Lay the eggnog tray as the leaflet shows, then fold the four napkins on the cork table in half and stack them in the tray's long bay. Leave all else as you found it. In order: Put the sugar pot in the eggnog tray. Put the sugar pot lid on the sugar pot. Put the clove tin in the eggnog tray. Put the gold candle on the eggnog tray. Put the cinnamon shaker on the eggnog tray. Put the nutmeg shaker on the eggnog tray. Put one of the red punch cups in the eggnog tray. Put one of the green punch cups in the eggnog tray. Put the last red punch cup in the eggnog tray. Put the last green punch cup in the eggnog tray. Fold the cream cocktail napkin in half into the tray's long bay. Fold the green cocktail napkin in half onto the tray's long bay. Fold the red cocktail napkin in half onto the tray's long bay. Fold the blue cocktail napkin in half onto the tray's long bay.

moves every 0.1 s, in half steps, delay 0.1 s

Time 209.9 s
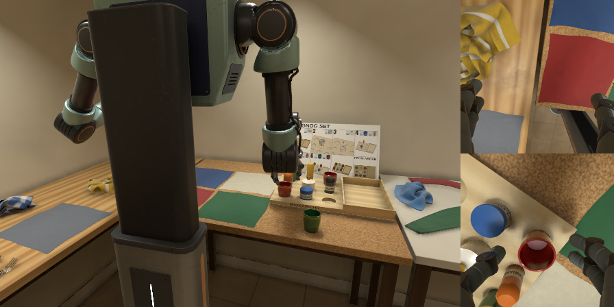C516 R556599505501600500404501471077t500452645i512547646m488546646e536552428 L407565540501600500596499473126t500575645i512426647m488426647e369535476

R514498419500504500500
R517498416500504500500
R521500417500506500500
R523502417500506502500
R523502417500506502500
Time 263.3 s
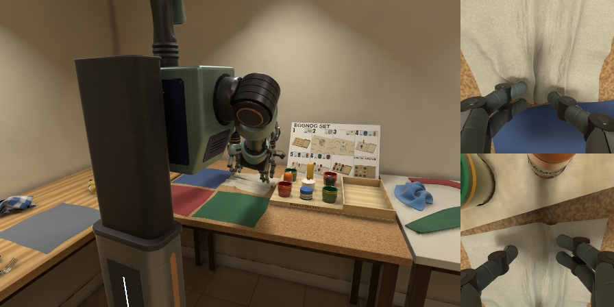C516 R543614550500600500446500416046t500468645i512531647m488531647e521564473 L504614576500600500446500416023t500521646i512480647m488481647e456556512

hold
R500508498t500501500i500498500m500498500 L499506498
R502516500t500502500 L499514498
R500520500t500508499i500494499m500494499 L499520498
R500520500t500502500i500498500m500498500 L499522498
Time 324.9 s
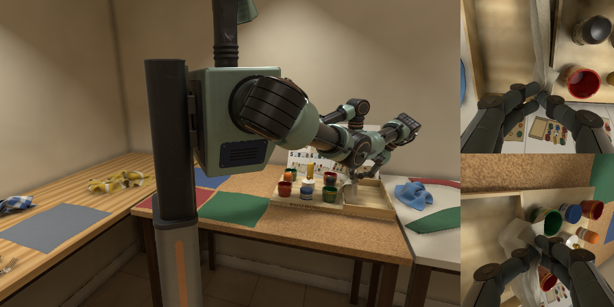C516 R616590489453583529420446525000t500493647i512505649m488505647e578545427 L631591530502600501406501534000t500508646i512495648m488495646e555551510

R513518491500500492500 L514516495502500492500
R515516489499500489500 L516516494504500493500
R515514489499502489500 L516516492504500493500
R515514489499502489500 L518514492502500492500
R515514489499502489500 L516516492502500492500
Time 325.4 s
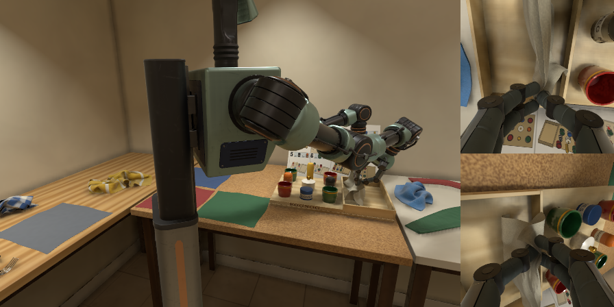C516 R621596487460587528416453526000t500493647i512505649m488505647e578546426 L636596529508600503406506533000t500508646i512495648m488495646e555551508

R515514489499500489500 L516514492504500491500
R515516489498500491500 L515516491504500493500
R515516489498502491500 L515516491502500492500
R515516489499502489500 L516516494502500490500
R513516491499502489500 L514518493502500492500
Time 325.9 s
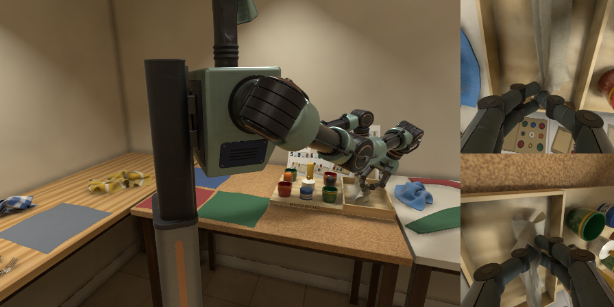C516 R626601485468591527412461528000t500493647i512505649m488505647e578547425 L641601527515599505407512534000t500508646i512495648m488495646e555552507

R513516491499500489500 L514516493504500493500
R513516491499500489500 L514516493504500493500
R513518489499502489500 L512518493502500492500
R513518491499502489500 L514516493502500490500
R513518491499502489500 L514518493502500490500
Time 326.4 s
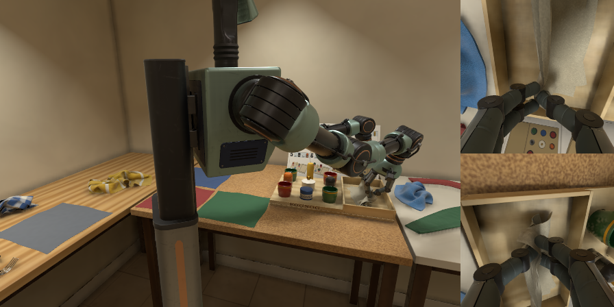C516 R631606483477594526409470529000t500493647i512505649m488505647e577550425 L646606526522597507408518534000t500508646i512495648m488495646e555552505

R512516493499502489500 L512516493504500493500
R511514490498500491500 L512516495504500493500
R508512492500500492500 L510512494502500492500
R508512494500502494500 L507510496501500494500
R505510495500502494500 L505508497501500496500
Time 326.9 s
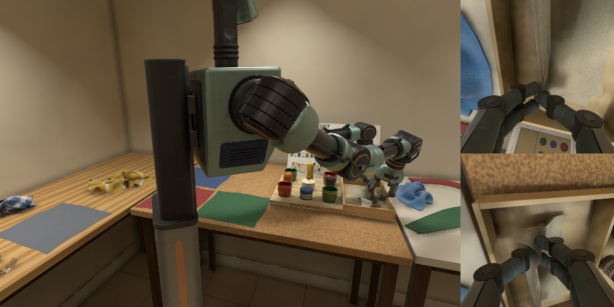C516 R635611482485596525407478530000t500493647i512505649m488505647e576552424 L650611524528596510409523534000t500508646i512495648m488495646e555552504

R503504495499500496500 L505506497501500496500
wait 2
R497498497
hold
L496496501
R494492499 L494492500
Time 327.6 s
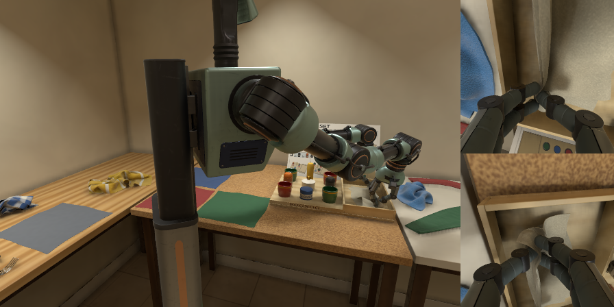C516 R636612481487596525407480531000t500493647i512505649m488505647e576552424 L651612524530595510409525534000t500508646i512495648m488495646e555552503

R490486500501500504500 L489486501499500504500
R487480501502500507500 L485480502499500506500
R487476501504498509500 L484474504499500506500
R483474502503498511500 L483474504498502508500
R481470503503498511500 L483470504498500510500
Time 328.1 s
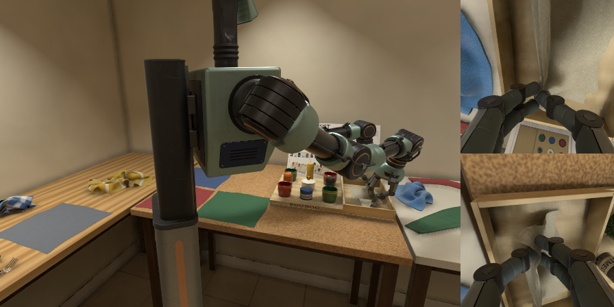C516 R634608482482595526408474530000t500493647i512505649m488505647e576551424 L649608525526596509409521534000t500508646i512495648m488495646e555552504

R480466505503500511500 L480466505496500509500
R480468505503500511500 L480468505496500507500
R481470503505498514500 L481470503498500508500
R481470503505498514500 L478468505498500510500
R481470503505498514500 L478468505498500510500
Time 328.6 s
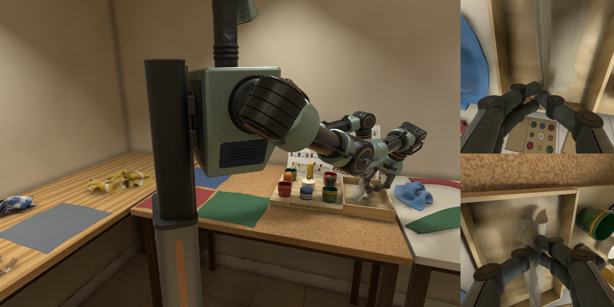C516 R629600484471591529411463528000t500493647i512505649m488505647e578549424 L644601527518598506407515534000t500508646i512495648m488495646e555551506

R476470504505498514500 L478470507498500508500
R476472504505500514500 L476472506498500508500
R476472506505500512500 L476474506500500508500
R476472504505498512500 L476472506500500508500
R476474506505498514500 L476472506500500508500
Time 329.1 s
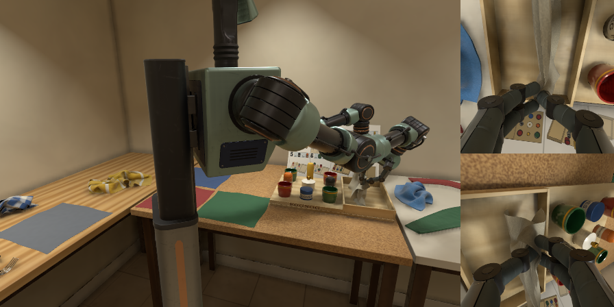C516 R624593486460586533416451525000t500493647i512505649m488505647e579547424 L638593529510599505406508534000t500508646i512495648m488495646e556550507

R474476506506498516500 L474474506500500508500
R472480505507498514500 L471478507500500508500
R472486505507500514500 L471486507500500508500
R471488507507500514500 L471488507500500506500
R472492505505500512500 L473490508502500507500
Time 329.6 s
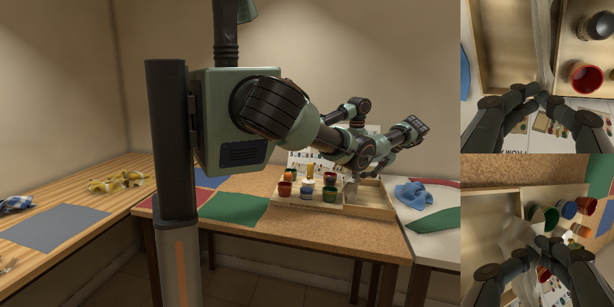C516 R617588489449578537423439521000t500493647i512505649m488505647e579546424 L632588531503600504406502534000t500508646i512495648m488495646e555550509

R474494504506498510500 L476494506502500507500
R478496505506498510500 L480496505501500504500
R483498504504500509500 L483496504501500504500
R485498500502500507500 L485496502
R488498499503500505500 L489496501501500502500
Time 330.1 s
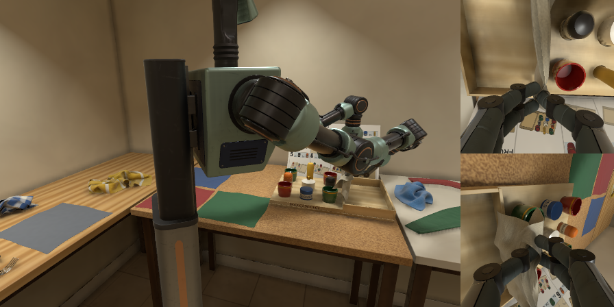C516 R612587491442571540429432518000t500493647i512505649m488505647e578548424 L626587533498600506406497534000t500508646i512495648m488495646e554553509

R492496500
L497498497
hold
hold
hold
